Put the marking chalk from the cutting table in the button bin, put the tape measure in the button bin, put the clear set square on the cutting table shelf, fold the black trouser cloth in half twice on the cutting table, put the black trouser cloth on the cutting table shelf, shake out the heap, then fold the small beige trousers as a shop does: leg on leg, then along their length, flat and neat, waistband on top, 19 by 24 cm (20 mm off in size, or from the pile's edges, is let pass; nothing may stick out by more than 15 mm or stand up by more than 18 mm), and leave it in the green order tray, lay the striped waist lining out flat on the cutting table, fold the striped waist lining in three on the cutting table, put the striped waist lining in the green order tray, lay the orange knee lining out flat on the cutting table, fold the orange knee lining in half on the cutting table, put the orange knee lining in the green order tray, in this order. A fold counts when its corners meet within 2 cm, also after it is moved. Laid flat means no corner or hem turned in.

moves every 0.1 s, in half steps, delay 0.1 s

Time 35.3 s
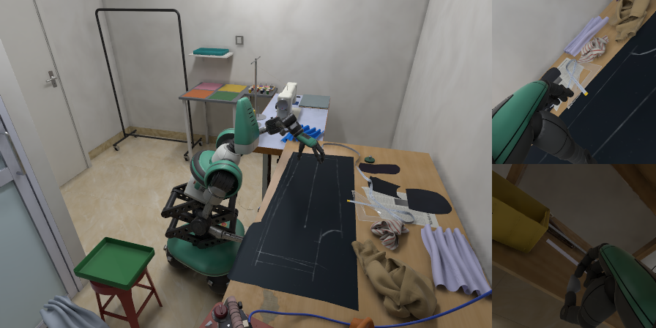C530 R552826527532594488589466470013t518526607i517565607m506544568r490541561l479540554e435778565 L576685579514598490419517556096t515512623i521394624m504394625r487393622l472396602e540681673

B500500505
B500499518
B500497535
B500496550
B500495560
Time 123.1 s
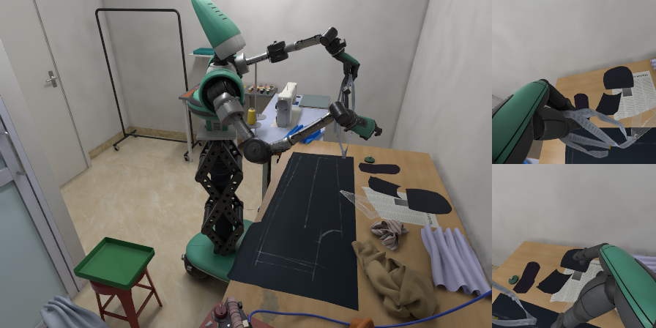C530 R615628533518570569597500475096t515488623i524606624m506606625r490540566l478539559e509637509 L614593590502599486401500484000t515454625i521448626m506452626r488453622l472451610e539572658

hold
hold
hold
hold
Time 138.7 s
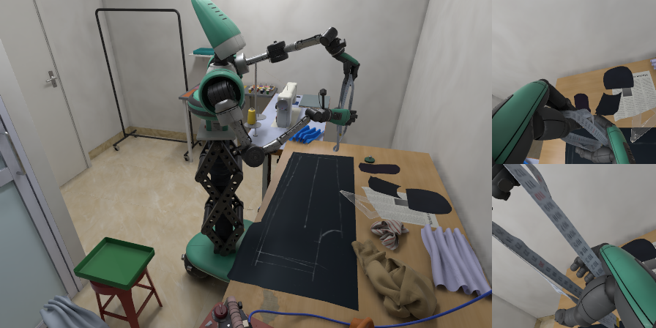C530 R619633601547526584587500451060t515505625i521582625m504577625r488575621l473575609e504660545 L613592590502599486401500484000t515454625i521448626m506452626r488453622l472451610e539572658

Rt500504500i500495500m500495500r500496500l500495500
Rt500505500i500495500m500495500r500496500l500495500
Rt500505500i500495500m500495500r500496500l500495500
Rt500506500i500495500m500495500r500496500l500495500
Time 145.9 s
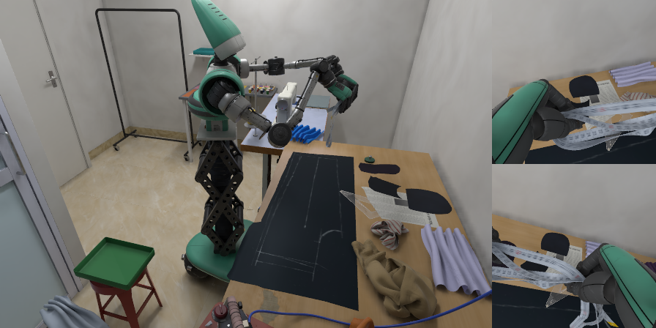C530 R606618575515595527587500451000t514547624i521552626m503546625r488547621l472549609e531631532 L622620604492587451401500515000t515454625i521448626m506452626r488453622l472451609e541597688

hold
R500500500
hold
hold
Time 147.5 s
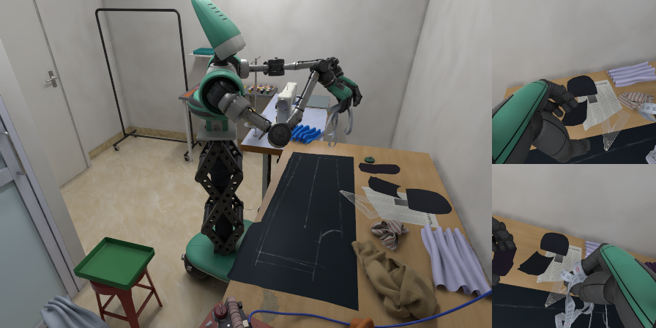C530 R605618574515595527587500451000t514547624i521552626m503546625r488547621l472549609e531631531 L622621603492586450401500516055t515488624i521418626m504418626r488419622l473417610e541599688

Lm500499500
hold
hold
hold
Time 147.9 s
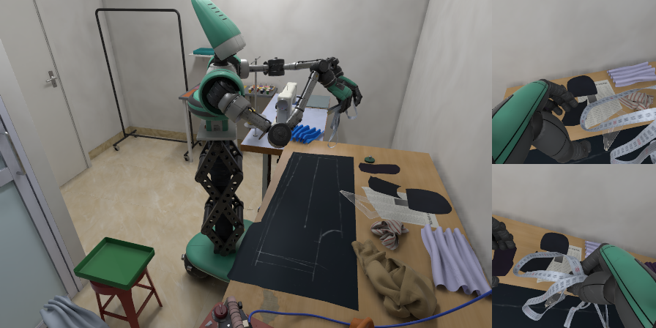C530 R605618574515595527587500451000t514547624i521552626m503546625r488547621l472549609e531631531 L622621603492586450401500516057t515490624i521418626m504417625r487417621l472415609e541599688

hold
L499490510
L500478520
L503464532
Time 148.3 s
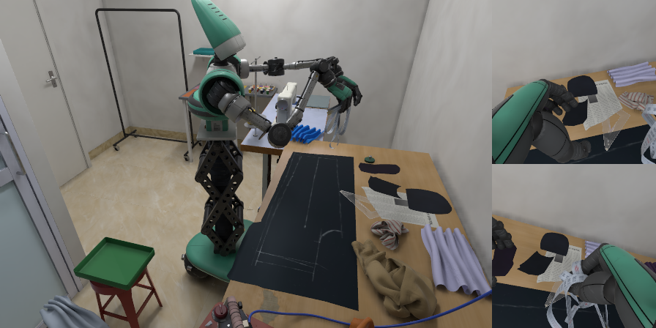C530 R605618574515595527587500451000t514547624i521552626m503546625r488547621l472549609e531631531 L622620604492587451401500516057t515490624i521418626m504417625r487417621l472415609e541598689

L502456540502502498500
L495462547507504491500
L485470548514508482500
L481478548518512478500
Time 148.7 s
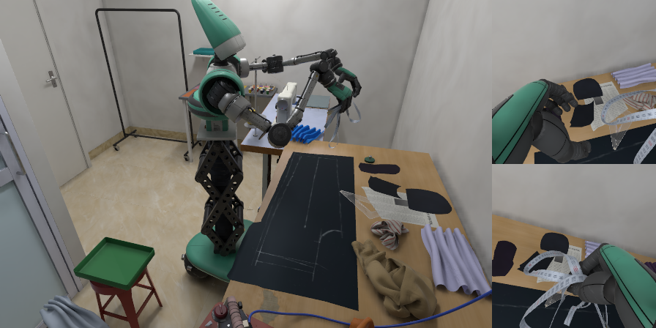C530 R605618574515595527587500451000t514547624i521552626m503546625r488547621l472549609e531631531 L621612613495588454402504518057t515490624i521418626m504417625r487417621l472415609e539596693

L479480548520514476500e477488549
Re497496494 L479480550520512476500e473488551
L481480550518512476500e473490547
L481480548518514476500
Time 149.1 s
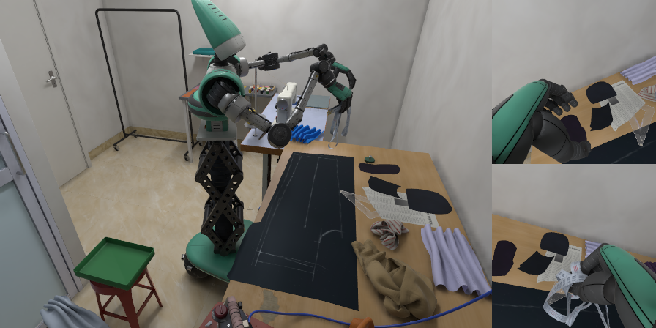C530 R605617574515595527587500450000t514547624i521552626m503546625r488547621l472549609e531631531 L618608624508594466406518528057t515490624i521418626m504417625r487417621l472415609e534594704

L479486548520514476500
L479482548520512476500
L481482546518512478500
L484486538514510482500
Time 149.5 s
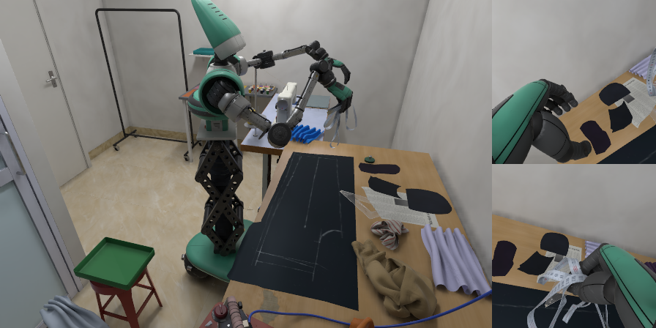C530 R605618574515595527587500451000t514547624i521552626m503546625r488547621l472549609e531630531 L614604635523595478413530540057t515490624i521418626m504417625r487417621l472415609e528593713

L489490527511508487500
L494494515507504491500
hold
hold
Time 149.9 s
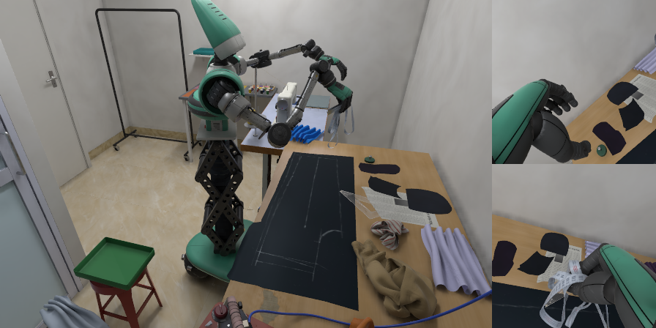C530 R605617574515595527587500451000t514547624i521552626m503546625r488547621l472549609e531630531 L612602641531594483418535546057t515490624i521418626m504417625r487417621l472415609e523593719

hold
hold
hold
hold
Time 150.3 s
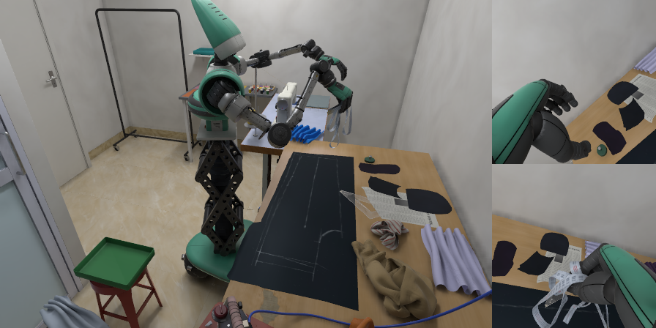C530 R605618574515595527587500451000t514547624i521552626m503546625r488547621l472549609e531630531 L612602640530594483418535546057t515490624i521418626m504417625r487417621l472415609e523593719

hold
hold
hold
hold
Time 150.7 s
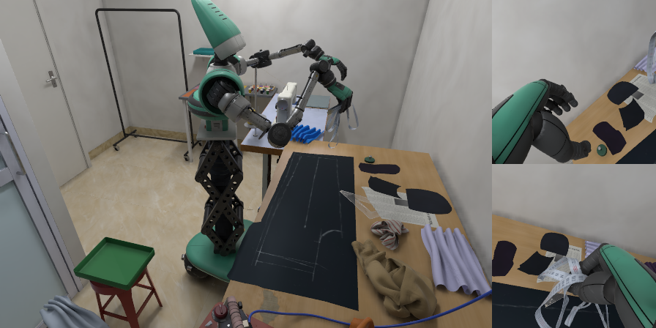C530 R605618574515595527587500451000t514547624i521552626m503546625r488547621l472549609e531630531 L612602640530594483418535546057t515490624i521418626m504417625r487417621l472415609e523593719

hold
hold
hold
hold
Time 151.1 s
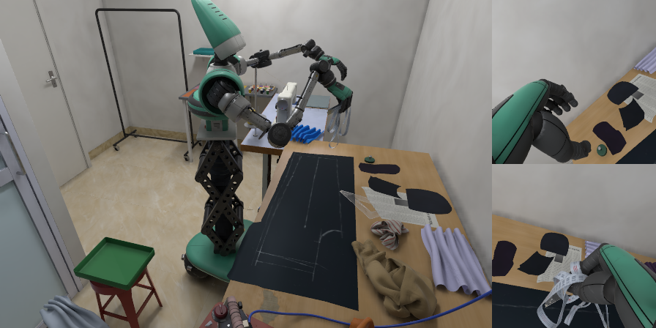C530 R605618574515595527587500451000t514547624i521552626m503546625r488547621l472549609e531630531 L612602640530594483418535546057t515490624i521418626m504417625r487417621l472415609e523593719

L500500500
hold
hold
hold
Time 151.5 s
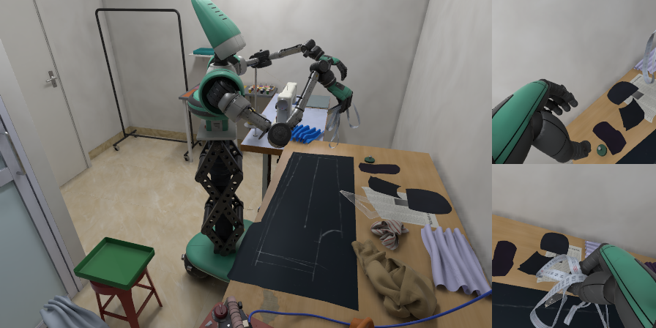C530 R605618574515595527587500451000t514547624i521552626m503546625r488547621l472549609e531630531 L612602640530594483418535546057t515490624i521418626m504417625r487417621l472415609e523593719

hold
hold
hold
hold
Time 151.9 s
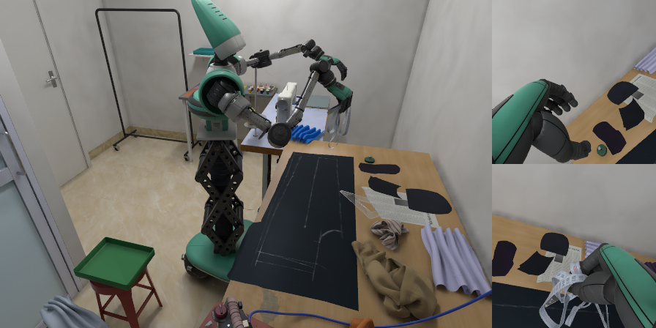C530 R605618574515595527587500451000t514547624i521552626m503546625r488547621l472549609e531630531 L612603640530594483418535546057t515490624i521418626m504417625r487417621l472415609e523593719

hold
hold
hold
hold
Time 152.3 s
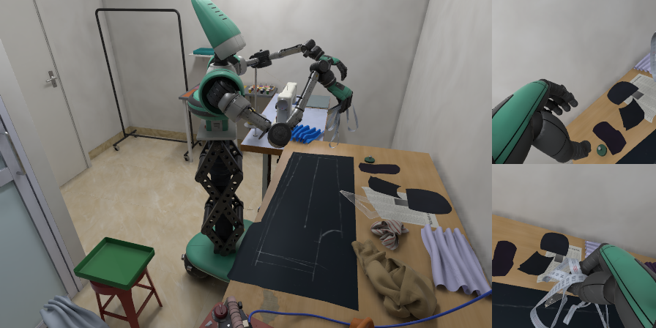C530 R605618574515595527587500451000t514547624i521552626m503546625r488547621l472549609e531630531 L612603640530594483418535546057t515490624i521418626m504417625r487417621l472415609e523593719

hold
hold
hold
hold
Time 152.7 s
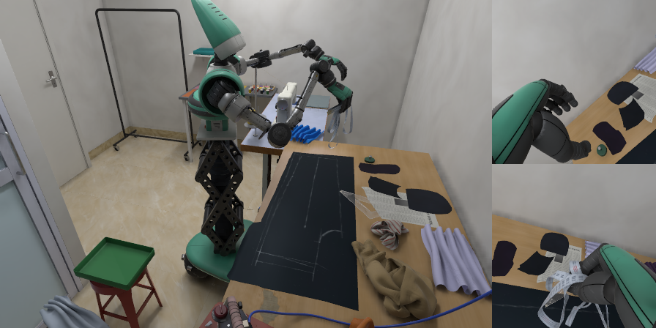C530 R605618574515595527587500451000t514547624i521552626m503546625r488547621l472549609e531630531 L612602640530594483418535546057t515490624i521418626m504417625r487417621l472415609e523593719

hold
hold
hold
hold
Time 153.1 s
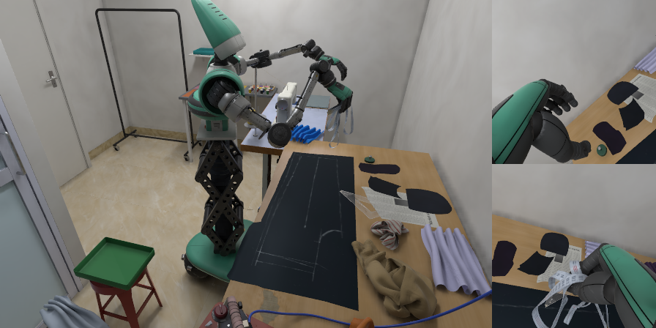C530 R605618574515595527587500451000t514547624i521552626m503546625r488547621l472549609e531630531 L612602640530594483418535546057t515490624i521418626m504417625r487417621l472415609e523593719

hold
hold
hold
hold
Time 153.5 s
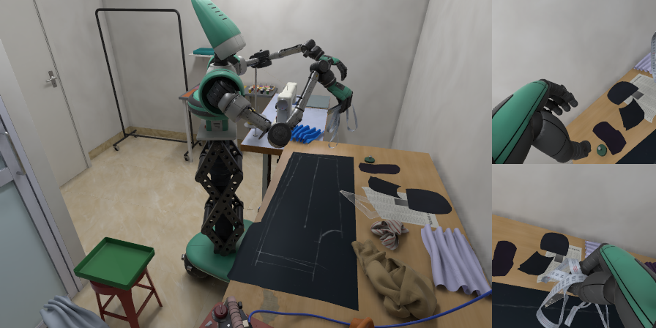C530 R605618574515595527587500451000t514547624i521552626m503546625r488547621l472549609e531630531 L612602640530594483418535546057t515490624i521418626m504417625r487417621l472415609e523593719

hold
hold
hold
hold
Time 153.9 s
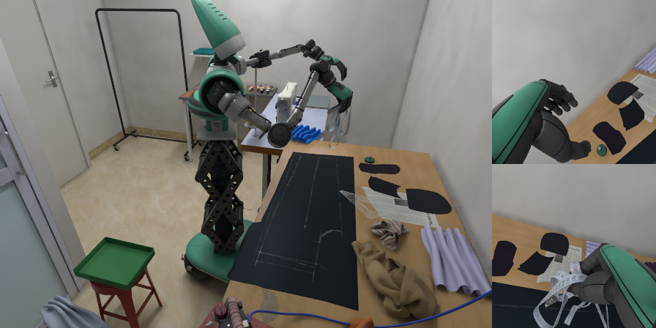C530 R605618574515595527587500451000t514547624i521552626m503546625r488547621l472549609e531630531 L612603640530594483418535546057t515490624i521418626m504417625r487417621l472415609e523593719

hold
hold
hold
hold
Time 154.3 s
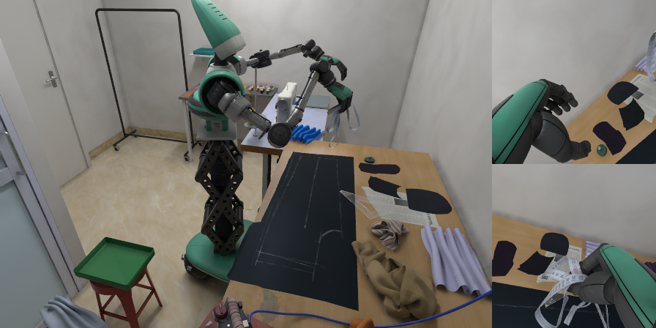C530 R605618574515595527587500451000t514547624i521552626m503546625r488547621l472549609e531630531 L612603640530594483418535546057t515490624i521418626m504417625r487417621l472415609e523593719

hold
hold
B493501492
B480504478
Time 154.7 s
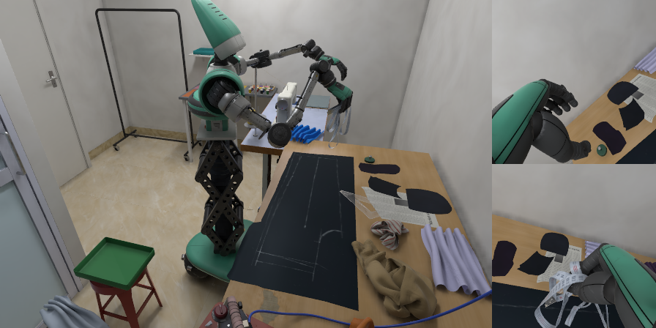C530 R605618574515595527587500450000t514547624i521552626m503546625r488547621l472549609e531630531 L612603640530594483418535546057t515490624i521418626m504417625r487417621l472415609e523593719

B465507461
B453510448
B445512439
B443513436
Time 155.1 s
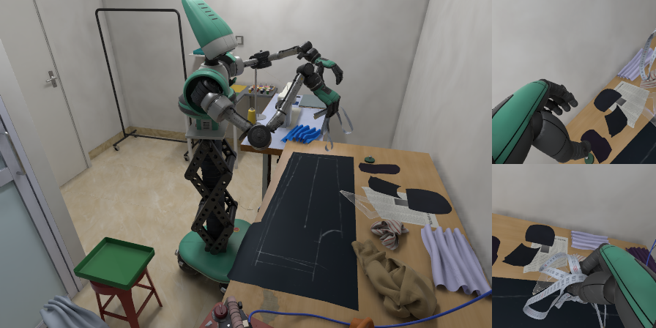C530 R590618562517595525581501442000t514547624i521552626m503546625r488547621l472549609e509630527 L604604628528594480423534554057t515490624i521418626m504417625r487417621l472415609e521593715

B446512439
B453510447
B465508460
B479505475
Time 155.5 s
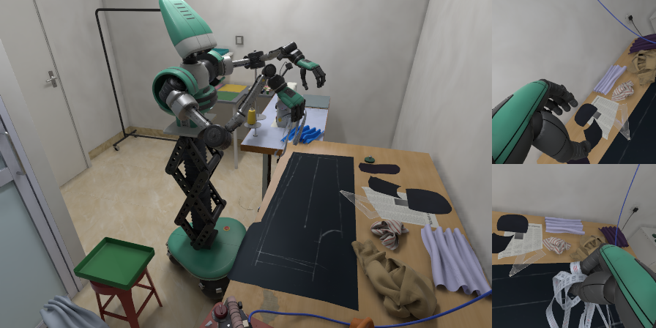C530 R552617548522595521570500428000t514547624i521552626m503546625r488547621l472549609e470630527 L578602610525594476434535567057t515490624i521418626m504417625r487417621l472415609e515593709

L512504497500500502500
hold
hold
hold
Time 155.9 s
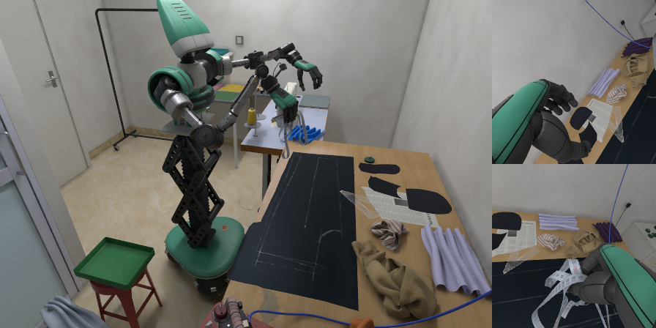C530 R546617545523595520567500425000t514547624i521552626m503546625r488547621l472549609e461630528 L574602606523594475437534570057t515490624i521418626m504417625r487417621l472415609e514593708

hold
hold
hold
hold
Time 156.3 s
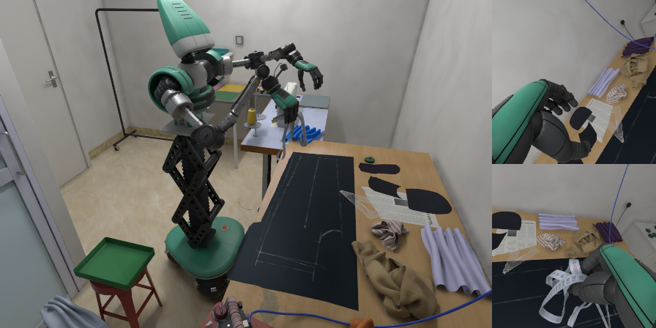C530 R545617545523595520567500425000t514547624i521552626m503546625r488547621l472549609e462630528 L573602606523594475437534570057t515490624i521418626m504417625r487417621l472415609e514593708

hold
hold
hold
hold
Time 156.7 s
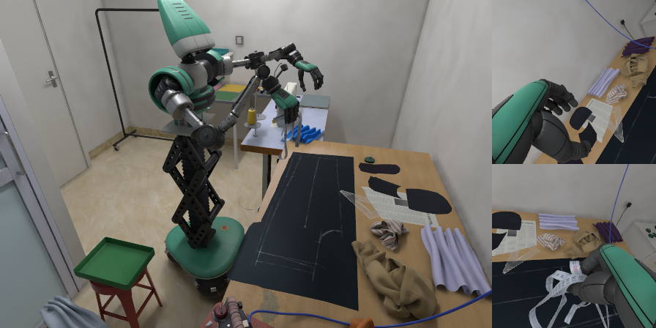C530 R546618545523595521567500425000t514547624i521552626m503546625r488547621l472549609e461630528 L574603606523594475437534570057t515490624i521418626m504417625r487417621l472415609e514593708

hold
hold
hold
hold
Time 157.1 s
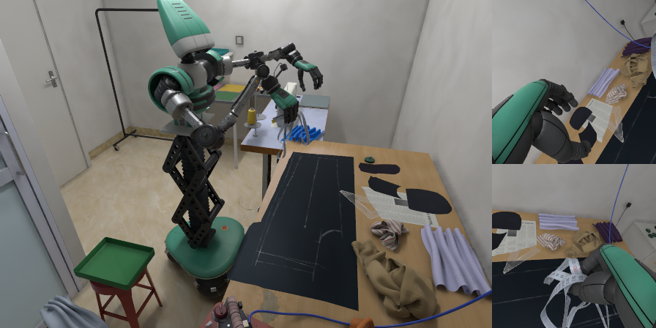C530 R546617545523595520567500425000t514547624i521552626m503546625r488547621l472549609e461630528 L574602606523594475437534570057t515490624i521418626m504417625r487417621l472415609e514593708

hold
hold
hold
hold
